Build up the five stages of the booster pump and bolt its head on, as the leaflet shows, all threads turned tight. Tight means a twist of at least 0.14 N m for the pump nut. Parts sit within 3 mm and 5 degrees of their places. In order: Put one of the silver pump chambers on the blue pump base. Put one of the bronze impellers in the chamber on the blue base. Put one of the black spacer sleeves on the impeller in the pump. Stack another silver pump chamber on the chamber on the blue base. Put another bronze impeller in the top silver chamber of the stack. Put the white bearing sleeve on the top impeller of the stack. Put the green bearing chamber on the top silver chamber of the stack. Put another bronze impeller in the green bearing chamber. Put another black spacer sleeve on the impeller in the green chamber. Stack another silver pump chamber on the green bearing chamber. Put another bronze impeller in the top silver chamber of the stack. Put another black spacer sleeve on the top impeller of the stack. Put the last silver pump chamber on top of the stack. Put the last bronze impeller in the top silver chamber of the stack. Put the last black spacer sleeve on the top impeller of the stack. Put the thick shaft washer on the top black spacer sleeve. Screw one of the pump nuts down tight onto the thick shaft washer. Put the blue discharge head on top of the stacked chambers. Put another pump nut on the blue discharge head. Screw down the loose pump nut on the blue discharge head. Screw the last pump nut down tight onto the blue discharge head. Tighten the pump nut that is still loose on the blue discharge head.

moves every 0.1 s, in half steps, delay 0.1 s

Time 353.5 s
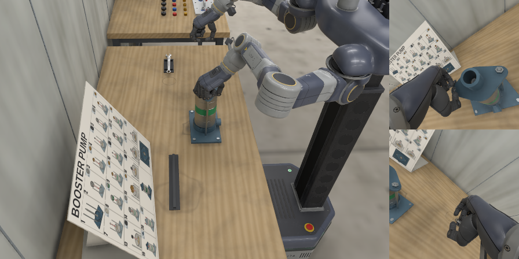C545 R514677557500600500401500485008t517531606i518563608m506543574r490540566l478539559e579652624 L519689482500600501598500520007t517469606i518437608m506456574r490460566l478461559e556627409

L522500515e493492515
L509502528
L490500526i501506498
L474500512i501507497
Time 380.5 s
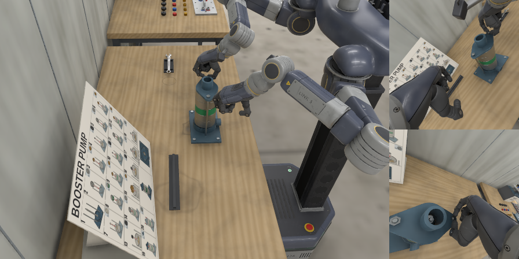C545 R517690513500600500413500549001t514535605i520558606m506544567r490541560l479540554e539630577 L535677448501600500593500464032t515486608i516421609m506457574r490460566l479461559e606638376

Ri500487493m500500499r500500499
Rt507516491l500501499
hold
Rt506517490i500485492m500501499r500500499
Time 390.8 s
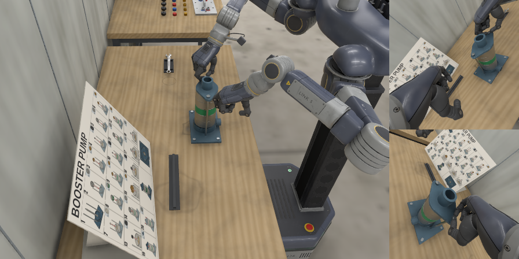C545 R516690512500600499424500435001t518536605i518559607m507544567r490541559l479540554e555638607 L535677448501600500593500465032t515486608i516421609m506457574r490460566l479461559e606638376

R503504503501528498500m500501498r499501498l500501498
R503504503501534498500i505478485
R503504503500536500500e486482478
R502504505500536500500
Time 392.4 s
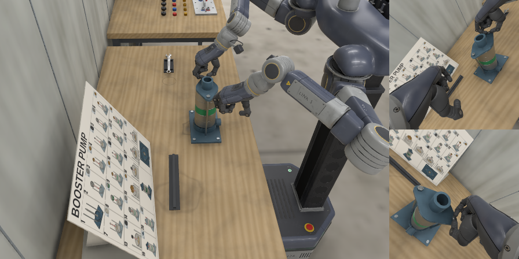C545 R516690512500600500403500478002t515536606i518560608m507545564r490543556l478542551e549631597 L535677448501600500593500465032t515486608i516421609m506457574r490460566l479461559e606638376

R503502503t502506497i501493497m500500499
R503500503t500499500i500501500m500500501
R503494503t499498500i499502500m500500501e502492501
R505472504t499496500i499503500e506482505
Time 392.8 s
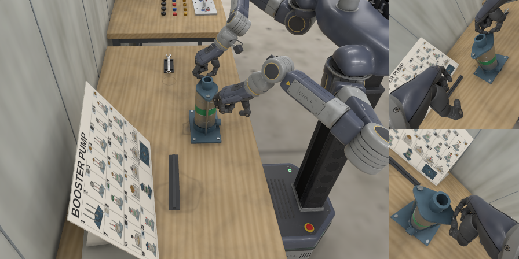C545 R516690512500600500402500478002t516535606i519560608m507545563r490543556l478542551e549631597 L535677448501600500593500465032t515486608i516421609m506457574r490460566l479461559e606638376

R508450510t500499500i499500500e511488510
R523446535500504500500t500493500i499506500m500499504r500499502l501498502e521512532
R540454560500506500500t500487501i498514500m500500506r500498506l501497503e534530555
R548462573500506500500t499481506i497521508m500500506r500499505l501498506e541542563
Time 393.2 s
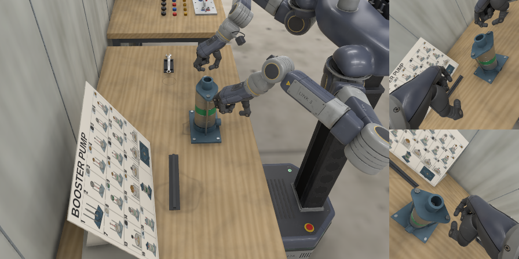C545 R519681516500600500402500479006t515533606i518562608m507545565r490542557l478541551e551630600 L535677448501600500593500465032t515486608i516421609m506457574r490460566l479461559e606638376

R551464576500506500500t498484509i498516508m499500506r500499503l500499504e551532561
R550466574500506500500t499489507i499510506m499499505r500500502
R548468568500506500500t500494504i500503502r500500502l500500502
R538476555501504498500t501496502r500500502
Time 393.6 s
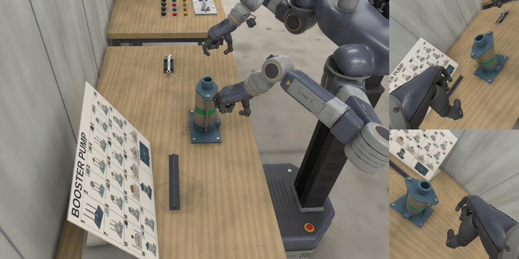C545 R529673532499600500401499484036t514513614i515583616m506544573r490541562l478539556e563636614 L535677448501600500593500464032t515486608i516421609m506457574r490460566l479461559e606638376

R528482539501502498500r500500502l501500502
R515490520r500500502l501500502
hold
R502500501
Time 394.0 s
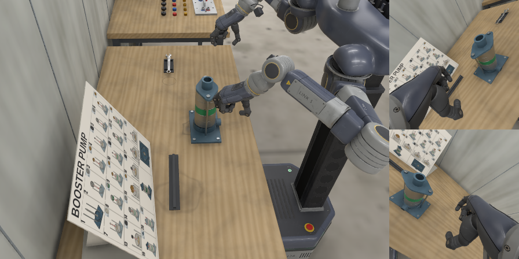C545 R535669541500600500401500486040t515509616i515584616m506544574r490541564l479539559e572638620 L535677448501600500593500465032t515486608i516421609m506457574r490460566l479461559e606638376

Rr500499501
hold
hold
hold
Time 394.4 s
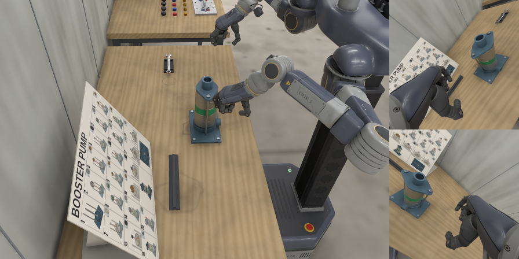C545 R535669541500600500401500486040t515509616i515584616m506544574r490540566l479539560e572638620 L535677448501600500593500465032t515486608i516421609m506457574r490460566l479461559e606638376

hold
hold
hold
hold
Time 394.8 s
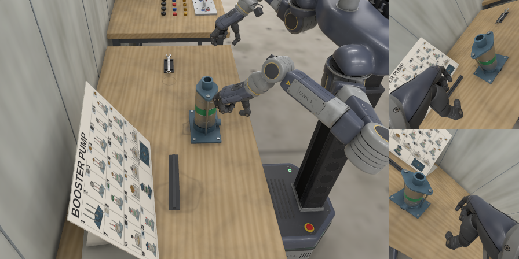C545 R535669541500600500401500486040t515509616i515584616m506544574r490540566l479539560e572638620 L535677448501600500593500465032t515486608i516421609m506457574r490460566l479461559e606638376

done
